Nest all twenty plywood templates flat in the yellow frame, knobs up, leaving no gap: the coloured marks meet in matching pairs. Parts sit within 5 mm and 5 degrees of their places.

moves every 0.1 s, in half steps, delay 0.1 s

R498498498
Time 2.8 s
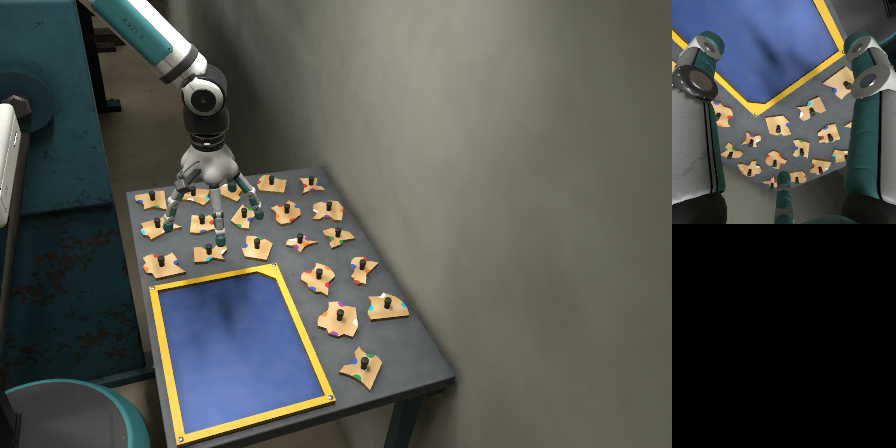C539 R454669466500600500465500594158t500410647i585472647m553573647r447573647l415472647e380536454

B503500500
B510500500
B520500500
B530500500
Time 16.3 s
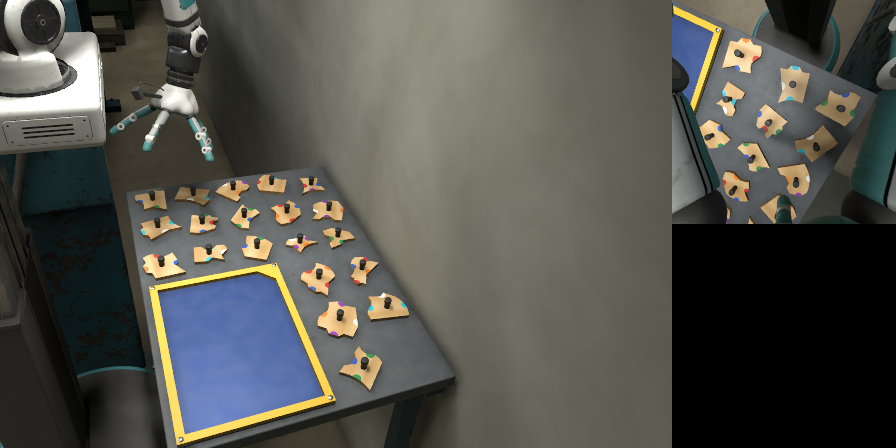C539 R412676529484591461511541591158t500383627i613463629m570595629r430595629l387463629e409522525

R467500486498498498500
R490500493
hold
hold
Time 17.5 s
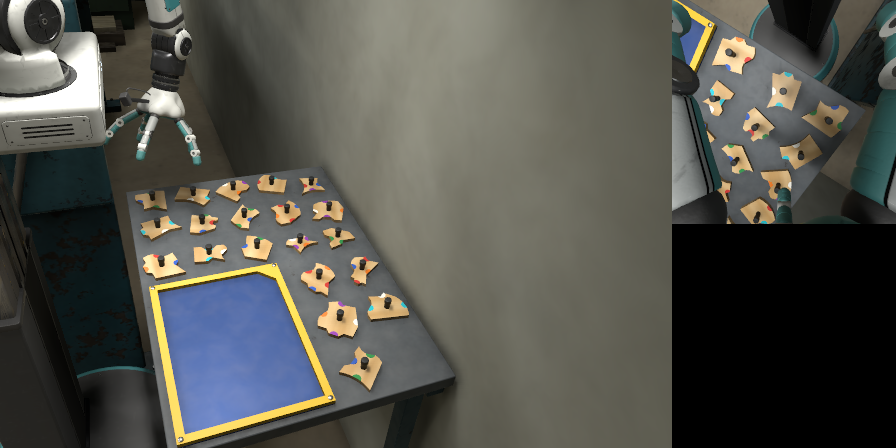C539 R409680531485592464498536593158t500392635i603466635m563587635r437587635l397466635e408524527

R548522534516472507500t500511508i489503508m494491508r506491508l511503508
R548522532516472507500t500510507i490503507m493490507r507490507l510503507
R548522534514472507500t500510504i490503505m493490505r507490505l510503505
R548524534514472505500t500510502i490504503m493490503r507490503l510504503
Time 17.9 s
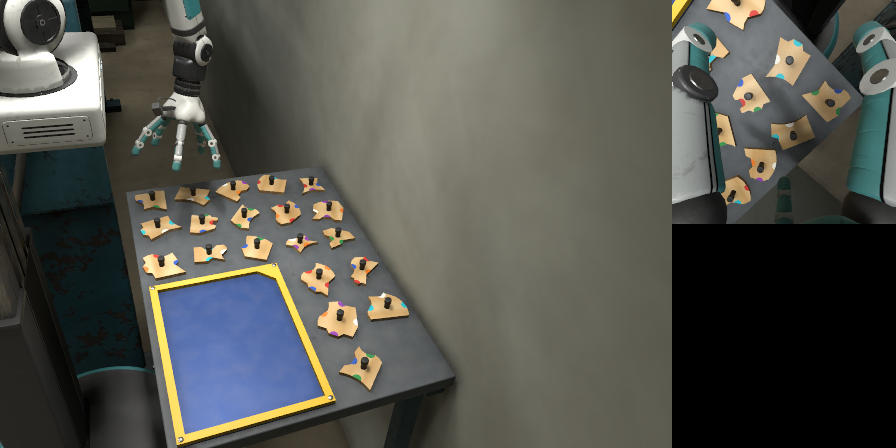C539 R420685539485595471476525594158t500406645i590470644m556577644r444577644l410470644e415529528

R548524534514472503500i489504501m494491501r506491501l511504501
R548522532514472503500i490503500m494492500r506492500l510503500
R548522532514470503500t500502500i491503500m494492500r506492500l510503500
R548522534514470503500t500504500i491503500m494492500r506492500l509503500
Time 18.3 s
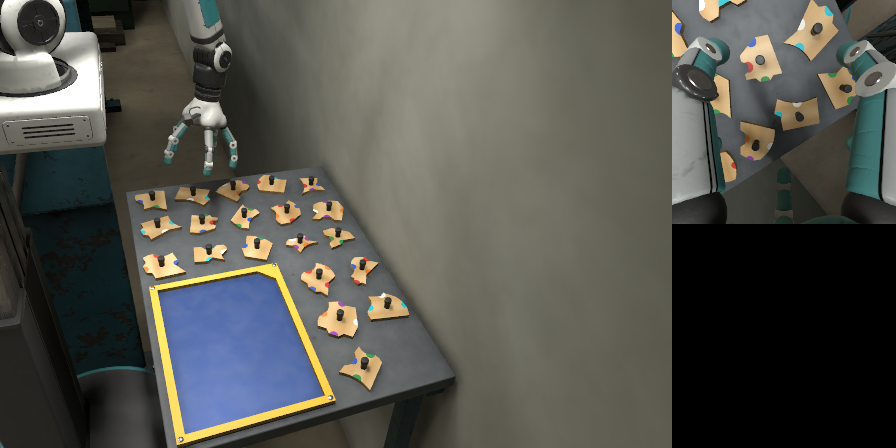C539 R431691546487596477455515588147t500416647i577475647m547565647r453565647l423475647e421535529

R548522534514472501500t500507500i490503500m494491500r506491500l510503500
R548522534512472501500t500509500i489503500m494491500r506491500l510503500
R548522534512470499500t500510500i489503500m494491500r506491500l511503500
R548524532512470499500t500510500i489504500m493491500r507491500l511504500
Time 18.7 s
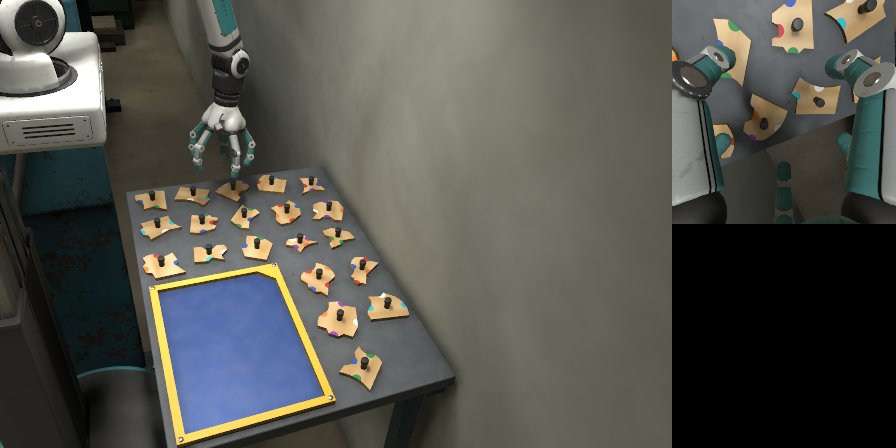C539 R441696555489598484436506577125t500423647i565479647m540554647r460554647l435479647e426541530

R548522532512470499500t500510500i489504500m493491500r507491500l511504500
R548522534512470497500t500509500i489504500m493491500r507491500l511504500
R548522534510470497500t500509500i489504500m493491500r507491500l511503500
R548522532510470497500t500509500i489504500m493491500r507491500l511503500
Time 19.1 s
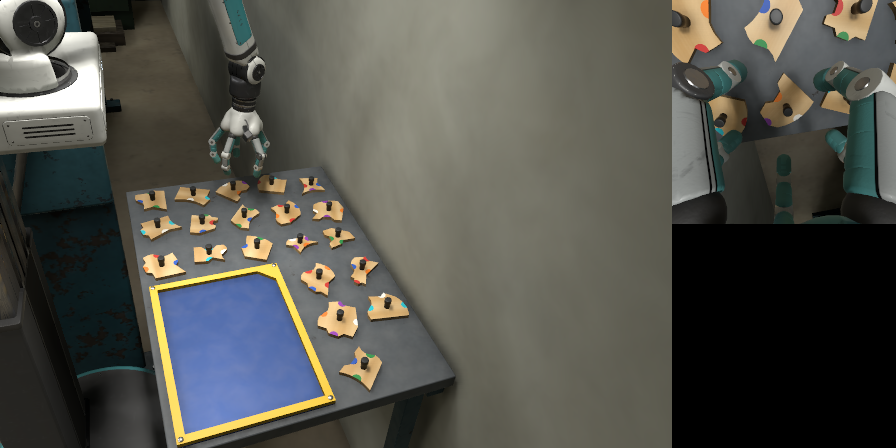C539 R452701563493599490420500560099t500436647i552483647m532544647r468544647l448483647e430548531

R548522534510470497500t500509500i489504500m493491500r507491500l511504500
R546522533510470495500t500510500i489503500m493490500r507490500l511504500
R544522531508472495500t500510500i489503500m493490500r507490500l512504500
R542520527508474495500t500511500i488503500m493490500r507490500l512504500
